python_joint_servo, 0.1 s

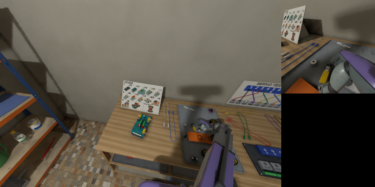R joints 36 71 178 53 -75 -50, 639 -215 824, -11 60 -79, 98 18 0, 35, tips 16 8 122, 15 82 123, 6 33 78, -8 29 71, -16 30 61. Torso joints 691. Base. Camera 45 184 1680, 75 13 -65, 17 -99 0
arm.servo_j([0.633, 1.236, 0.178, 0.930, -1.309, -0.881])
arm.gripper.move(0.035)
arm.move_thumb(0.016, 0.008, 0.122)
arm.move_index(0.015, 0.082, 0.123)
arm.move_middle(0.006, 0.033, 0.078)
arm.move_ring(-0.008, 0.029, 0.071)
arm.move_little(-0.016, 0.030, 0.061)
torso.move(0.691)
base.move(0.000, 0.000, 0.000)

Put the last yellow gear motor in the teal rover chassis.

arm.servo_j([0.623, 1.257, 0.169, 0.914, -1.285, -0.878])
arm.gripper.move(0.020)
arm.move_thumb(0.016, 0.028, 0.119)
arm.move_index(0.017, 0.061, 0.122)
arm.move_middle(0.007, 0.031, 0.074)
arm.move_ring(-0.008, 0.028, 0.067)
arm.move_little(-0.016, 0.030, 0.059)
